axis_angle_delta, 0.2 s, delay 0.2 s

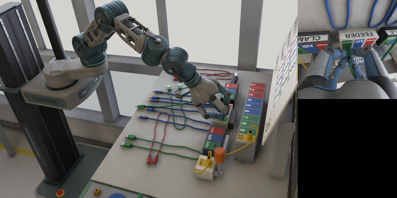R 801 -60 938, 57 15 -81, 54 67 51, 7, tips 0 -15 155, 22 0 158, 0 11 153, -9 0 152. Base. Camera 953 -899 1634, -37 72 -59, 92 38 -12

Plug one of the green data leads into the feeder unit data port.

position: 0.3 0.1 -1.8; rotation: 0.29 -0.96 0.01 2.3; gripper: 0.0; thumb: 0.0 2.3 -1.5; index: -4.2 0.0 -3.0; middle: 0.0 -2.9 -2.3; ring: 2.8 0.0 -2.2
base: 0.0 0.0 0.0
